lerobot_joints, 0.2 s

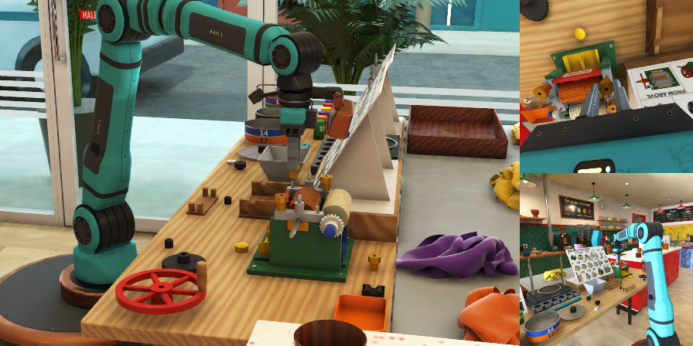R joints 36 9 89 0 82 -35, 623 -406 961, 0 0 -100, 2 100 0, 24. Base. Camera 762 -1933 1414, -13 95 -30, 99 14 1
{"j1.pos": 35.8, "j2.pos": 9.3, "j3.pos": 88.6, "j4.pos": 0.0, "j5.pos": 81.9, "j6.pos": -34.6, "grip.pos": 22, "forward.pos": 0.0, "left.pos": 0.0, "turn_left.pos": 0.0}

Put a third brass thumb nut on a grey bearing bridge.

{"j1.pos": 35.7, "j2.pos": 9.3, "j3.pos": 88.7, "j4.pos": 0.0, "j5.pos": 81.9, "j6.pos": -34.4, "grip.pos": 0, "forward.pos": 0.0, "left.pos": 0.0, "turn_left.pos": 0.0}
